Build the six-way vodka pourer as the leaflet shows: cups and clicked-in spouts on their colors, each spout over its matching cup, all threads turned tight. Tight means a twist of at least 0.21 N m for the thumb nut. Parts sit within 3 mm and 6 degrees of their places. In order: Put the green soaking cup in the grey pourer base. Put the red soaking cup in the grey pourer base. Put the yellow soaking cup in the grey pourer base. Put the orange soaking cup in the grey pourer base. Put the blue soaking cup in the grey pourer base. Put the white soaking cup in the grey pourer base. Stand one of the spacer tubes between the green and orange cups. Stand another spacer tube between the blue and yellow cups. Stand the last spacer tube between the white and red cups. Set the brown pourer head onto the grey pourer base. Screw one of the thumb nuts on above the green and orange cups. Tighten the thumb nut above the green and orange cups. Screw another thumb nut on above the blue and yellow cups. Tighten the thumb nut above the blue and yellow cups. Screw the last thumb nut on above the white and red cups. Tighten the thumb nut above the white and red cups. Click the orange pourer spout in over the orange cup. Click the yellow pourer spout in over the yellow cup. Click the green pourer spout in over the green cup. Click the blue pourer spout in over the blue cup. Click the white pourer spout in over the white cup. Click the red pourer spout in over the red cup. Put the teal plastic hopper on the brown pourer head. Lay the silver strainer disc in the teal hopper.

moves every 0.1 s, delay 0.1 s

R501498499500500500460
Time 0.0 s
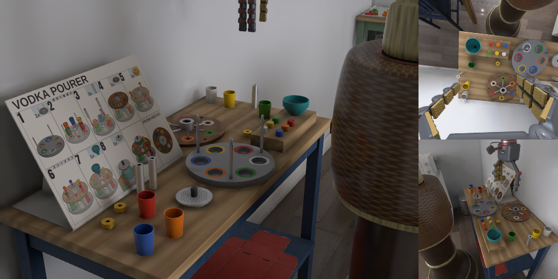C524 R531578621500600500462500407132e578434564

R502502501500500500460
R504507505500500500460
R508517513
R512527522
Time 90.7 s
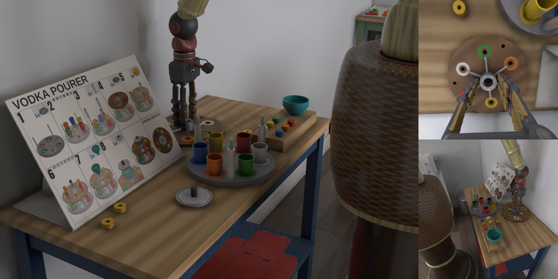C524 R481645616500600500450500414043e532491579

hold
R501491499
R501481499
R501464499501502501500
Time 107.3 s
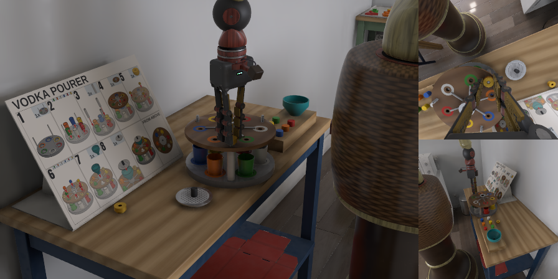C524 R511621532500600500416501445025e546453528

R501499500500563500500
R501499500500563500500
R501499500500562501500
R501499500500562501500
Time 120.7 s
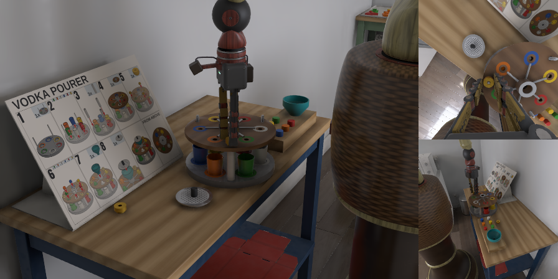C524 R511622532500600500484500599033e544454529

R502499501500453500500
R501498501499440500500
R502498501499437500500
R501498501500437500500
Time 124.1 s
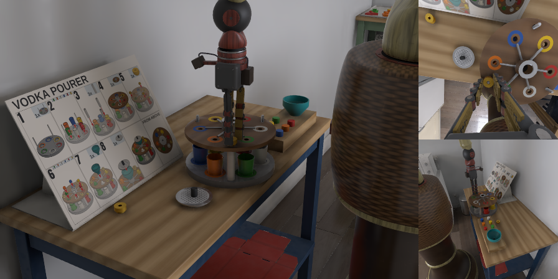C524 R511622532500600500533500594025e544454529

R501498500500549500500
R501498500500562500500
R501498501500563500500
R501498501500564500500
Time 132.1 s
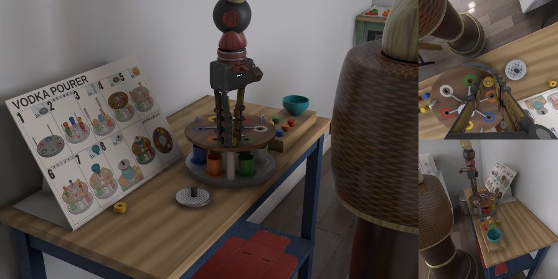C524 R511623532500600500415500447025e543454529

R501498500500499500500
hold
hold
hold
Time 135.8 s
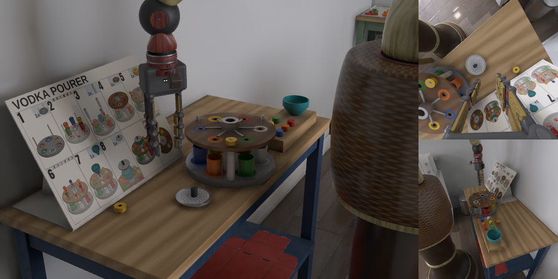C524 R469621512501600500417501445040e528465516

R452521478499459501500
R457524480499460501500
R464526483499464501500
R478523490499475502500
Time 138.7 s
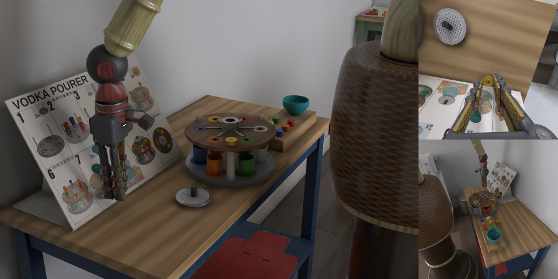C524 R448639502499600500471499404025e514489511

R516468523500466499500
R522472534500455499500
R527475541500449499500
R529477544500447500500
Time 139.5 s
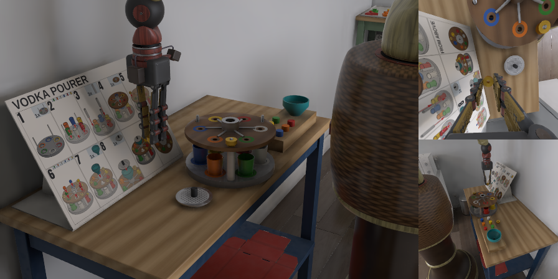C524 R466618531500600499583499445025e528465526

R530485546500446500500
R531486546500446499500
R531489547501447499500
R531491547501447500500
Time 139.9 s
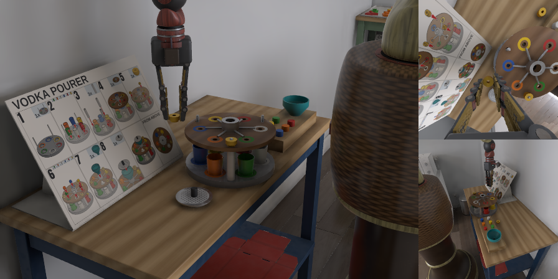C524 R478613550500600499598500518025e536457537

R529495544500450500500
R525500538500455500500
R518506527501467500500
R510511514501481500500
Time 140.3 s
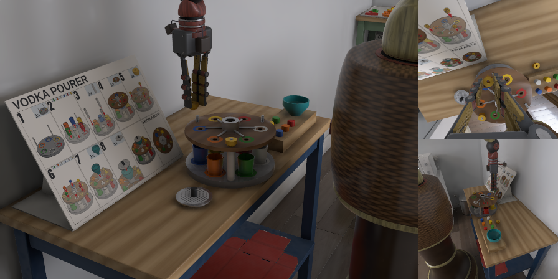C524 R490613568500600500563500578025e543455548

R504510504501491500500
R501505500
R501500500
hold
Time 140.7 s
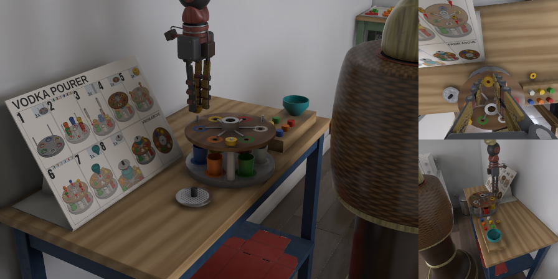C524 R490616569500600501556499583025e541457549

R502498501
hold
hold
R501498500
R501497500
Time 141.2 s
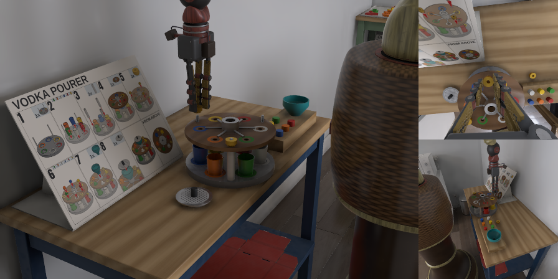C524 R490616569500600501556499583025e541457549

hold
hold
hold
R502502501
R503506500
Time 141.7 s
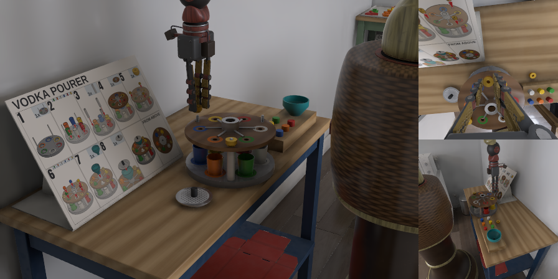C524 R490616569500600501556499583025e541457549

R503510500
R501510500500500500500
R501509501
R501507501
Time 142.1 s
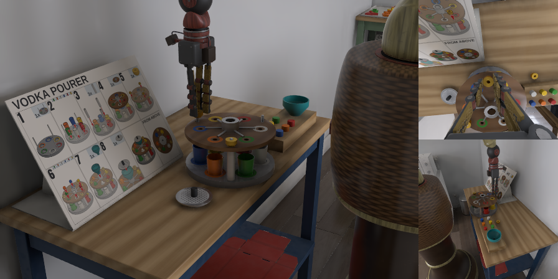C524 R491620569500600501556499583025e540459550

hold
hold
R500501501500524500500
R500501501500548500500
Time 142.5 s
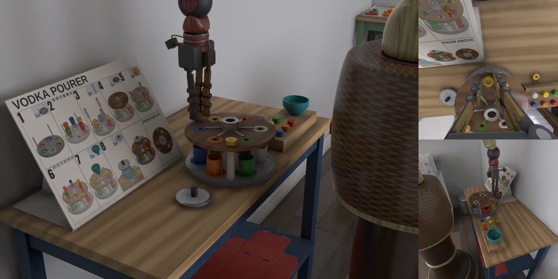C524 R491621569500600501556499583025e539460550

R500501502500561500500
R500501502500563500500
R500501502501564500500
R501501502501563500500
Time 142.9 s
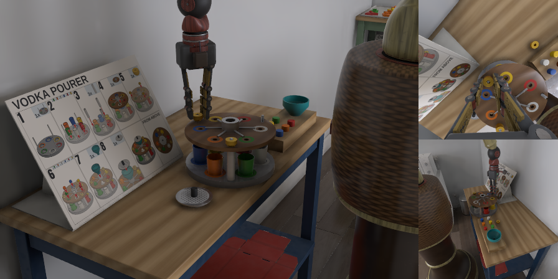C524 R490621569501600500599499510025e538461551

R501501502501563501500
R501501502500564501500
R502500502500564500500
R502500502501563500500
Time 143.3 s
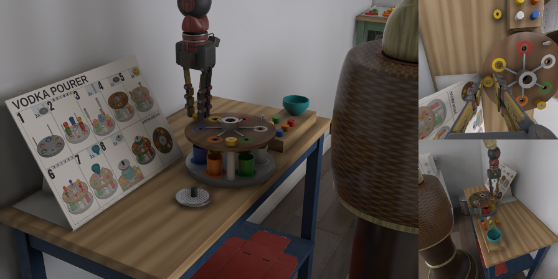C524 R490622569500600500578499437025e538461551

R502500502501563500500
R502500501501564500500
R503500501500564500500
R503500501500563500500
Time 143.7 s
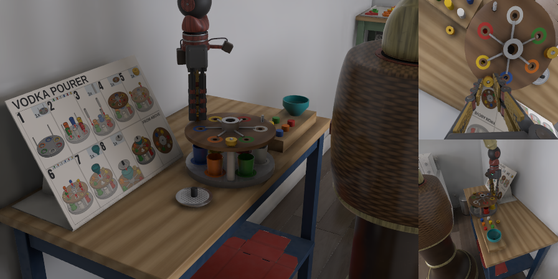C524 R490622569500600500488500401025e539461551

R503500501500563500500
R503500500501564500500
R503500500501564500500
R502500500500563500500
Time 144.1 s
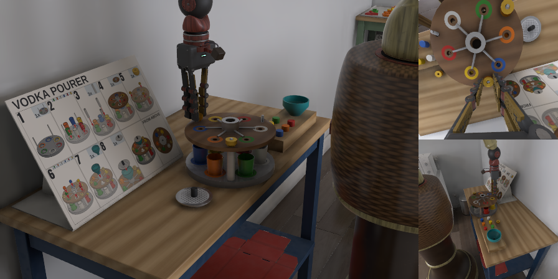C524 R490622570499600500422499438025e539461551

R502500499500563500500
R502500499500564500500
R501500499500564500500
R501500499500564500500
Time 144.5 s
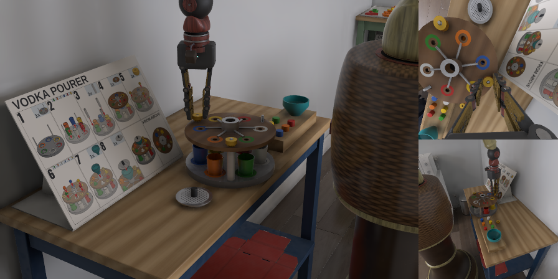C524 R491622570500600501402499522025e539461551

R501500499500563500500
R500500499500563500510
R500500500500563500508
R500500500500560500500
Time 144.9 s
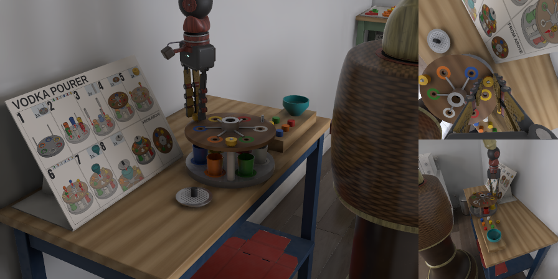C524 R491622569500600500456500590025e539461551

R500500500500540501500
R500500500500514501500
R502499500500480500500
R502498500500453500500
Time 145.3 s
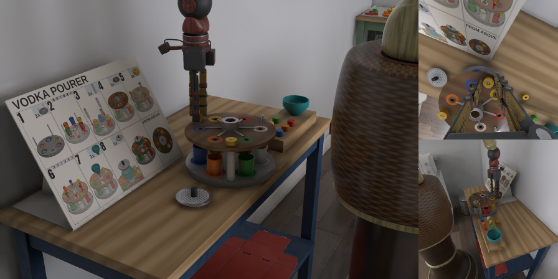C524 R490622569500600500510500599033e538461551

R502498500500440500500
R502498501500437500500
R502498501499437500500
R502499501499437500500
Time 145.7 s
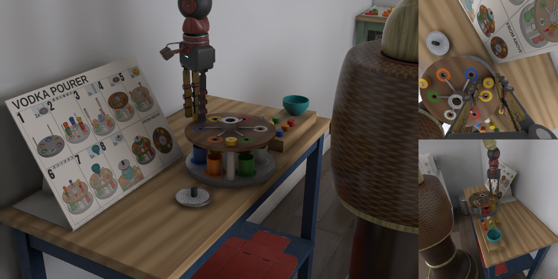C524 R490622569500600501431500572033e539461551

R501499501499437501500
R501499501500437501500
R501498501500437500500
R502498500500437500500
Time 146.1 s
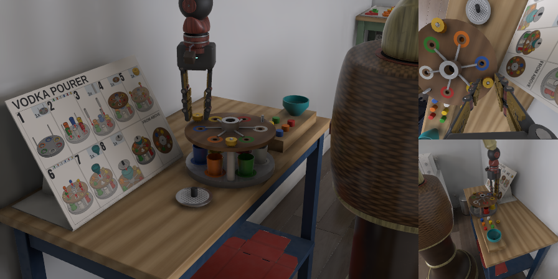C524 R490622569499600500400499502033e539461551

R501498501499437500500
R501498501499437500500
R501498501500437500500
R501499501500437500500
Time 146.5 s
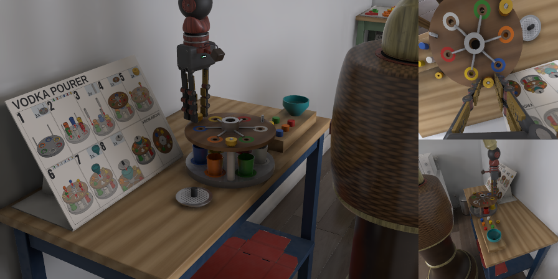C524 R490622569500600499436500423033e539461551

R501499500500437500500
R501498500499437500500
R501498500499437500500
R501498501499438501500
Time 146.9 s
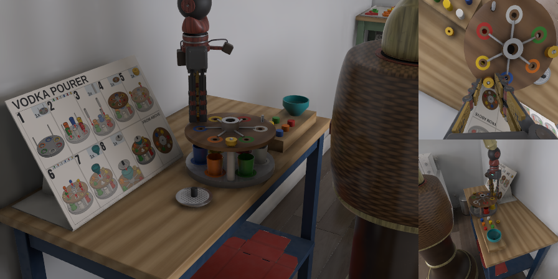C524 R490622569501600500520500402033e539461551

R501499501500438501500
R501499500500437501500
R501499500500437500500
R501498500500437500500
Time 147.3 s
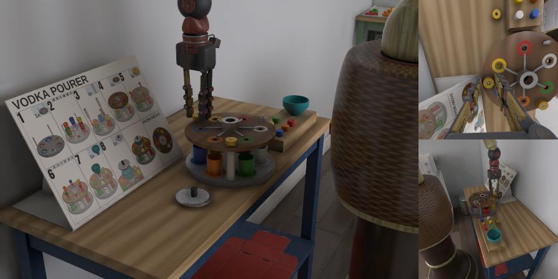C524 R490622569500600500594500465033e538462551

R501498500500437500500
R502498500499437500490
R502498500499437500500
R502498500500441501500
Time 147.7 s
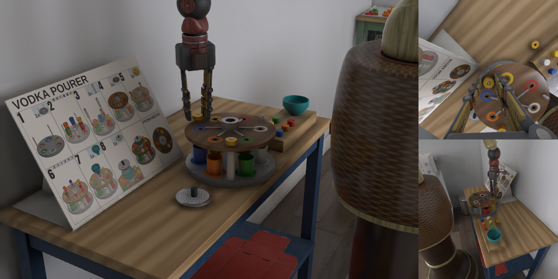C524 R490622569501600500591499541033e538461551

R501499500500462501500
R502499500500485500500
R501498501
R501498501500500500495
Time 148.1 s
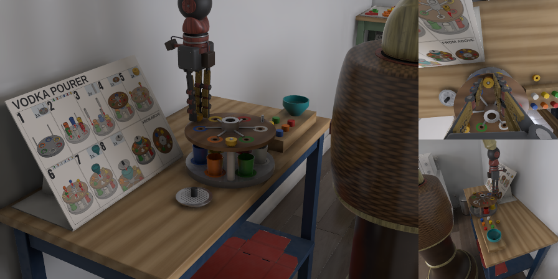C524 R490622569500600501555499584026e539461550

hold
hold
R501498501500525500500
R501498501500550500500
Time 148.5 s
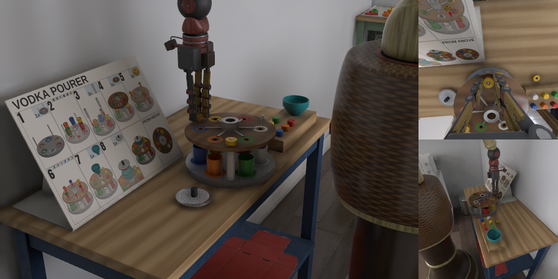C524 R490622569500600501557499582025e538461550

R501498501500562500500
R501498501501562500500
R501498501501563500500
R501498501500563500500
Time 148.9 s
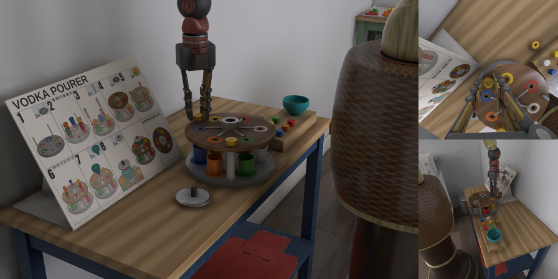C524 R490622569501600500598499521025e539462551

R501498501500563500500
R501498501500563500500
R501498500501563500500
R501498500501563500500
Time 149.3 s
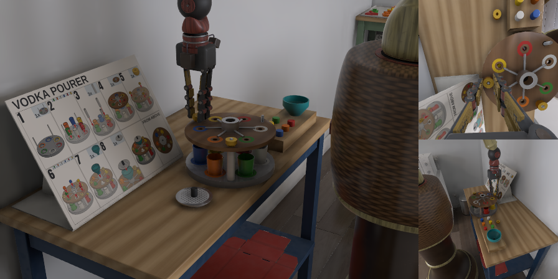C524 R490622569500600500577499437025e539462551

R501498500500562500500
R501498501500562500500
R501498501500563500500
R501498501500563500500
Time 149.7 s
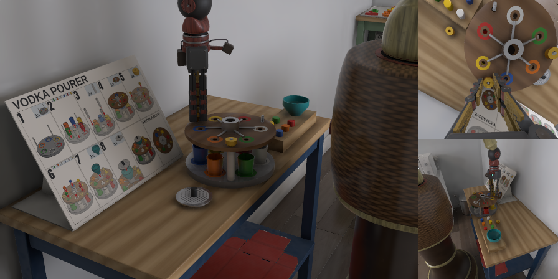C524 R490622569500600500499500400025e539462551

R501498501501563501500
R501498501501563500500
R501498501501563500500
R501498501500563500500
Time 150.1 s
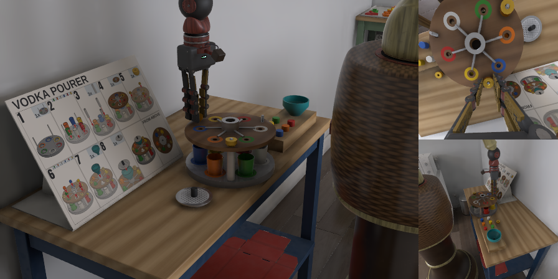C524 R491622569500600500421500438025e539461551

R501498501501562500500
R501498501501562500500
R501498501501563500500
R501499501501563500500
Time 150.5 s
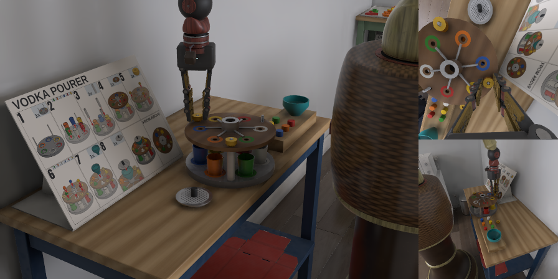C524 R490622569500600500402500522025e539461551

R501499501501563500500
R501499501501563500510
R501499501501563500508
R501499501501559500500
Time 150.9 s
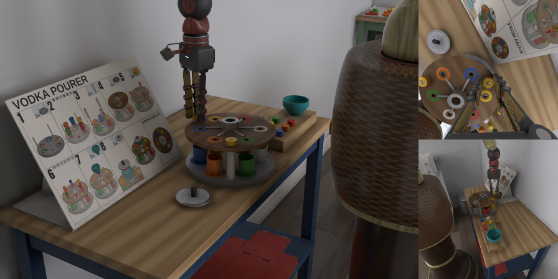C524 R490623569500600500457500590025e539462551

R502498501501539500500
R503498500500513500500
R502498499500479501500
R502499500500452501500
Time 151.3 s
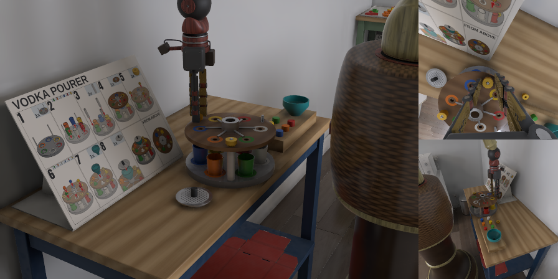C524 R490622569500600500511499599033e539462550

R502499500500439500500
R502499501500437500500
R501499501499437500500
R501498501499437500500
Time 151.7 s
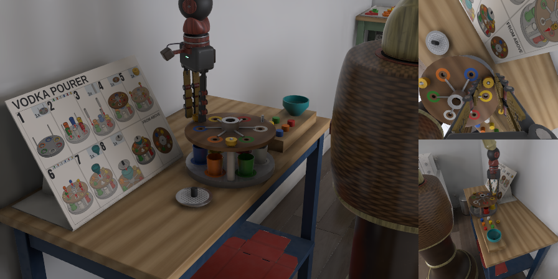C524 R490623569500600501431499572033e539461551

R501498501500437500500
R502498501500437500500
R502499500499437500500
R501499500499438500500
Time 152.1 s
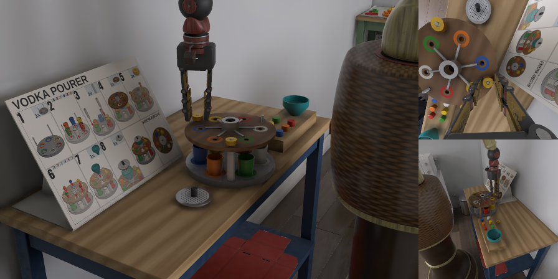C524 R491623569500600500400500491033e539462551

R501498501500438500500
R501498501500437500500
R502498501499437500500
R501499501499437500500
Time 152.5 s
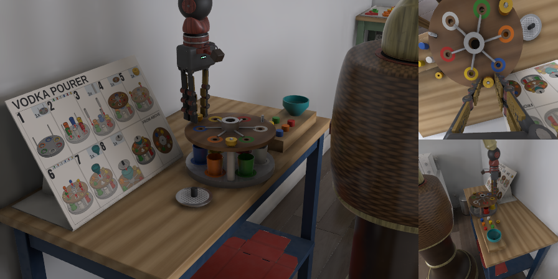C524 R490622569500600500436500423033e539462551

R501498501500437501500
R501498500500437501500
R502498500500437500500
R501499500500437500500
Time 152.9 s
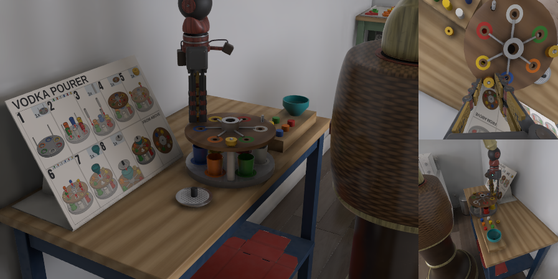C524 R490622570500600500531500405033e539462551

R501499500499437500500
R501499500499437500500
R501498500500437500500
R501498500500437501500
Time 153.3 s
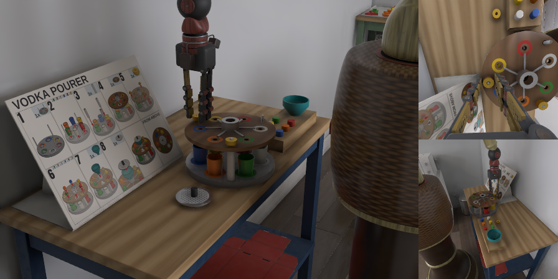C524 R490623569501600499589499455033e539462551

R502498500500437501500
R502499500500438500489
R502499500500438500500
R501499500499441500500
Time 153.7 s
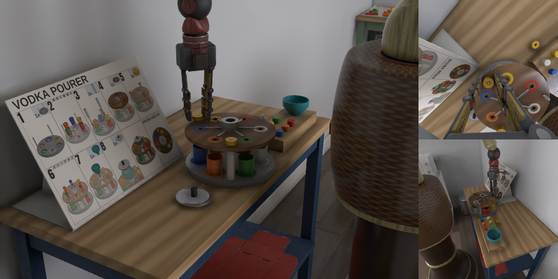C524 R490623569500600501591499541033e539462550

R501498501499462500500
R501498501500485500500
hold
hold
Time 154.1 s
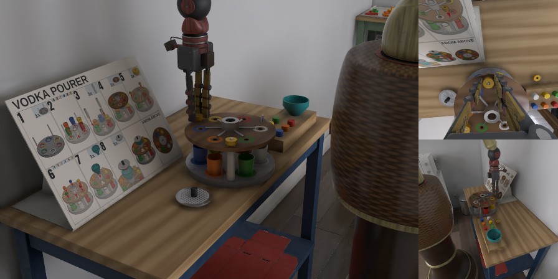C524 R490623569500600500555499583026e539462550

hold
hold
R502498500500500500496
hold
R503498499
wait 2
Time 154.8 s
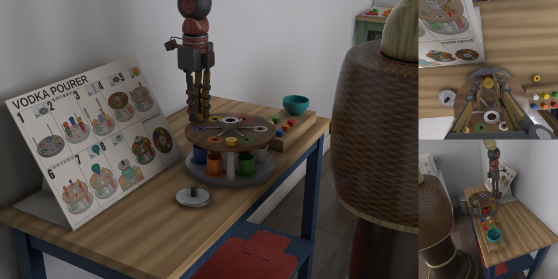C524 R490623569500600501555499583025e539462550

hold
hold
R503498499500525500500
R503498499500549500500
R503498499500562500500
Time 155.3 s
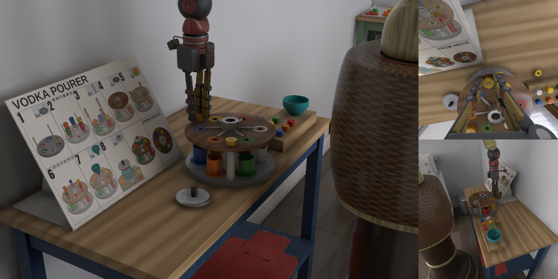C524 R490623569500600501572500569025e539461550

R502498499499563499500
R502498499499564499500
R502498499500564500500
R502498499500563500500
